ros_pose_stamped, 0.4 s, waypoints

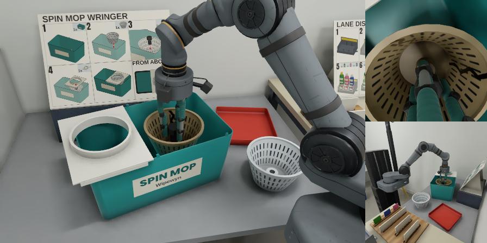R 489 370 147, 0 0 -100, 88 47 0, 38. Camera -190 466 691, 79 -14 -59, -16 -99 2
pose: {position: {x: 0.4887, y: 0.3700, z: 0.1467}, orientation: {x: -0.514, y: -0.858, z: 0.000, w: 0.001}}
gripper: {position: 0.0377}

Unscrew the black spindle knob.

pose: {position: {x: 0.4888, y: 0.3700, z: 0.1465}, orientation: {x: -0.126, y: -0.992, z: 0.001, w: 0.000}}
gripper: {position: 0.0281}
